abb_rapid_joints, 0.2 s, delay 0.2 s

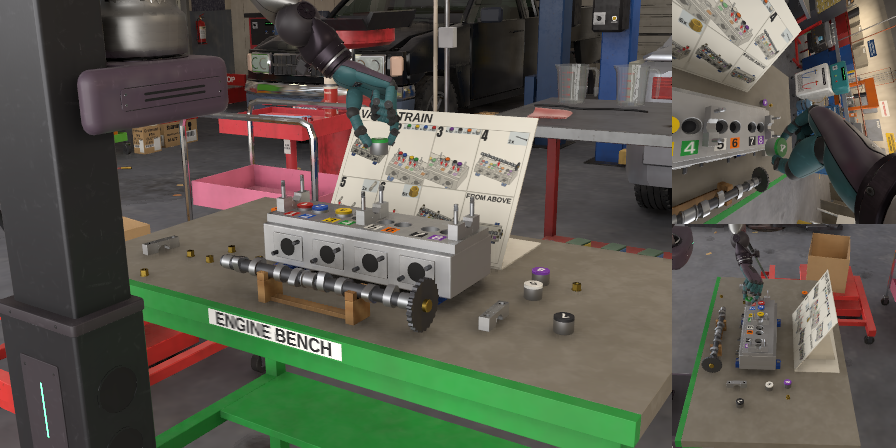R joints -38 57 -52 125 22 -2 15, 419 -169 268, -26 -34 -90, 79 -61 0, 15, tips 15 26 124, 16 67 125, 6 45 63, -10 42 56, -22 42 51. Torso joints 916. Base. Camera -714 -904 499, 78 57 -27, 58 -81 -3
MoveAbsJ [-37.9,57.4,-51.6,124.9,22.3,-2.4,14.9], vmax, fine, tool0;
g_MoveTo 15.0;
Set_thumb [14.8,25.7,123.7];
Set_index [15.5,66.5,124.9];
Set_middle [6.4,44.8,62.9];
Set_ring [-10.0,42.0,56.2];
Set_little [-21.9,41.7,50.7];
Set_torso [915.7];
Set_base [0.0,0.0,0.0];

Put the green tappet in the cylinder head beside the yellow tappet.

MoveAbsJ [-32.1,65.4,-34.7,123.4,11.3,-29.9,10.2], vmax, fine, tool0;
g_MoveTo 0.5;
Set_thumb [16.0,33.9,121.9];
Set_index [16.6,57.7,122.8];
Set_middle [6.4,44.8,62.8];
Set_ring [-10.5,41.4,56.8];
Set_little [-21.5,41.8,50.5];
Set_base [-0.1,0.1,0.0];
